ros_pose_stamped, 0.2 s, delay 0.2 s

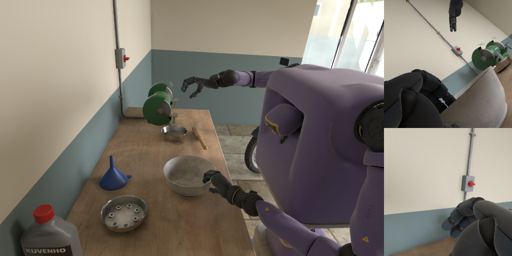R 481 -353 326, 67 21 -72, 60 -73 34, 41, tips 17 13 106, 26 70 107, 7 70 107. L 400 -13 67, 49 -54 -68, -46 50 -73, 23, tips 17 -20 104, 26 -58 106, 7 -58 106. Camera 538 696 639, -7 -90 -43, -100 5 6
right_pose: {position: {x: 0.4806, y: -0.3535, z: 0.3260}, orientation: {x: 0.850, y: 0.368, z: 0.375, w: 0.039}}
right_gripper: {position: 0.0405}
right_thumb: {thumb_x: 0.0170, thumb_y: 0.0135, thumb_z: 0.1055}
right_index: {index_x: 0.0263, index_y: 0.0696, index_z: 0.1067}
right_middle: {middle_x: 0.0072, middle_y: 0.0696, middle_z: 0.1067}
left_pose: {position: {x: 0.3995, y: -0.0128, z: 0.0668}, orientation: {x: -0.329, y: 0.855, z: -0.373, w: 0.143}}
left_gripper: {position: 0.0227}
left_thumb: {thumb_x: 0.0169, thumb_y: -0.0199, thumb_z: 0.1042}
left_index: {index_x: 0.0263, index_y: -0.0582, index_z: 0.1060}
left_middle: {middle_x: 0.0072, middle_y: -0.0582, middle_z: 0.1060}

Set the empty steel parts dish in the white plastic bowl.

right_pose: {position: {x: 0.4700, y: -0.3989, z: 0.2528}, orientation: {x: 0.886, y: 0.346, z: 0.277, w: 0.137}}
right_gripper: {position: 0.0252}
right_thumb: {thumb_x: 0.0170, thumb_y: 0.0173, thumb_z: 0.1054}
right_index: {index_x: 0.0263, index_y: 0.0650, index_z: 0.1065}
right_middle: {middle_x: 0.0072, middle_y: 0.0650, middle_z: 0.1065}
left_pose: {position: {x: 0.3739, y: 0.0238, z: 0.1129}, orientation: {x: -0.331, y: 0.858, z: -0.367, w: 0.141}}
left_gripper: {position: 0.0335}
left_thumb: {thumb_x: 0.0169, thumb_y: -0.0159, thumb_z: 0.1052}
left_index: {index_x: 0.0263, index_y: -0.0642, index_z: 0.1059}
left_middle: {middle_x: 0.0072, middle_y: -0.0648, middle_z: 0.1067}
